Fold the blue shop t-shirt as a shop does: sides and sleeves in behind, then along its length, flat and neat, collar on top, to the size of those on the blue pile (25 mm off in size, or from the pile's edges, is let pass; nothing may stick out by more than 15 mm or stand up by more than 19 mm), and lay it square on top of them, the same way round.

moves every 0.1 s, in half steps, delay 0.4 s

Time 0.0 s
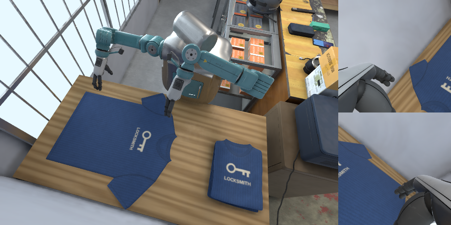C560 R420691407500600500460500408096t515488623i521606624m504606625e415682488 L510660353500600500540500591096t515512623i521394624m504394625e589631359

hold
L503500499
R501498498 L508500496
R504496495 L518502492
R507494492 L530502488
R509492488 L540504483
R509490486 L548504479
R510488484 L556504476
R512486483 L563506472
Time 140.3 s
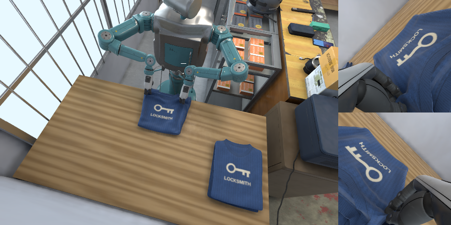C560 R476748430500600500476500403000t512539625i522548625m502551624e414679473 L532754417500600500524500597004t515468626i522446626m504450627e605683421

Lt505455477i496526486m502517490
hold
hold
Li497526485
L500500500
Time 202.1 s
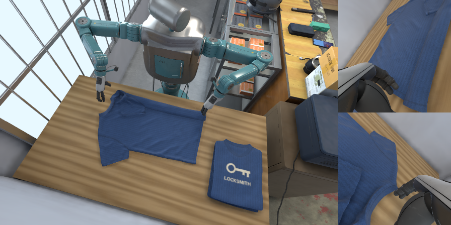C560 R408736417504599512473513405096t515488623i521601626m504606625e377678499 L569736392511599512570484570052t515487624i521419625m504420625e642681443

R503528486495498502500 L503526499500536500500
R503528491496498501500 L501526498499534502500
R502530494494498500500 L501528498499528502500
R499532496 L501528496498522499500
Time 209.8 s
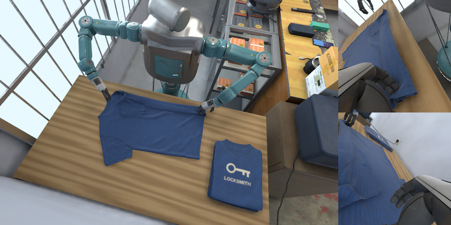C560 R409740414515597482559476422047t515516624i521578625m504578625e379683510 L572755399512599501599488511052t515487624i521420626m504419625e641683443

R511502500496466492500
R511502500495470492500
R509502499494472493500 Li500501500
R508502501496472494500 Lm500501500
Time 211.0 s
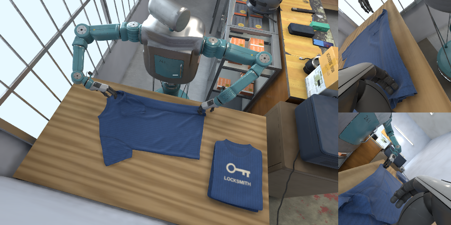C560 R416740415540591489588459476047t515516624i521578625m504578625e377682489 L572755399513599501599487511052t515487624i521420625m504420625e641683443

hold
hold
L504500501i501500500
L504496501501498496500
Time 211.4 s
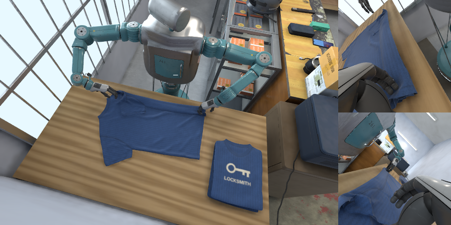C560 R416741415541591491589458481047t515516624i521578625m504578625e378682486 L572755399512599501599487511052t515487624i521420626m504420625e641683443

L502486501
L503476499501496498500i500501500
L501466496500492500500
L502462494500488500500i499500500
L499460491500480500500
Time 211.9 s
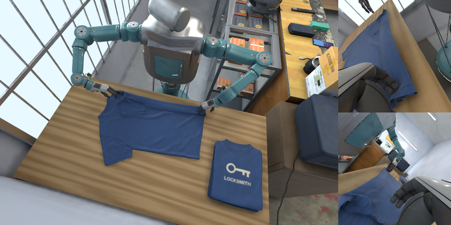C560 R416741415541591491589458481047t515516624i521578625m504578625e378682486 L573755399513599501598487511052t515487624i522419626m504420625e642683443

L498462489499472502500
L497466484499466502500
L496470482500464500500
R500500500 L494476476500464500500
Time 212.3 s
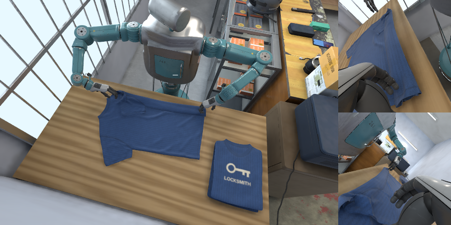C560 R416741415541591491589458481047t515516624i521578625m504578625e378682486 L573748398514599502598486517052t515487624i521420626m504420625e642682445

L491480471497462501500
L490486469497462501500
L488492468499462502500
L489498466499462502500
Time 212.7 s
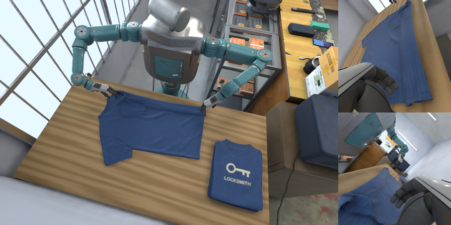C560 R416741415541591491589458481047t515516624i521578625m504578625e378682486 L572741395512599505591487539052t515487624i521420626m504420625e643682447

L487500465499462502500
L487504465499466502500
L489506466500468500500
L490506469498470499500
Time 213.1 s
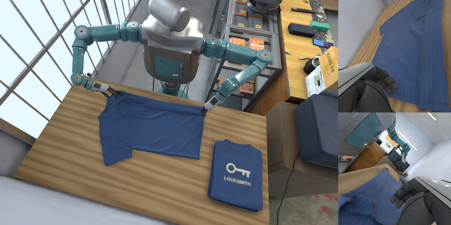C560 R416741415541591491589458481047t515516624i521578625m504578625e378682486 L570737389510599507577488563052t515487624i521420626m504420625e642681443

L489504471497474501500e488490470
L492504476499478502500
L494504481499482502500
L496506488500486500500
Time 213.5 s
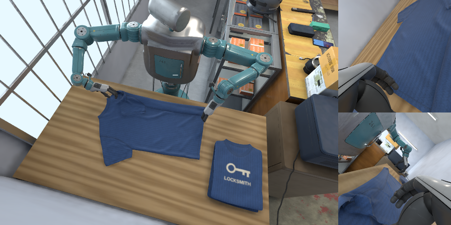C560 R416741415541591491589458481047t515516624i521578625m504578625e378682486 L567738381507599509558488581052t515487624i521420626m504420625e639680436

L496502492498492499500
hold
L500500500500500500500
L500502500
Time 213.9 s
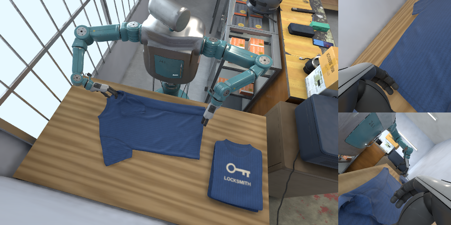C560 R416741415541591491589458481047t515516624i521578625m504578625e378682486 L565739376504599510544490589052t515487624i521420626m504420625e636679431

hold
L500500500
hold
B496500500
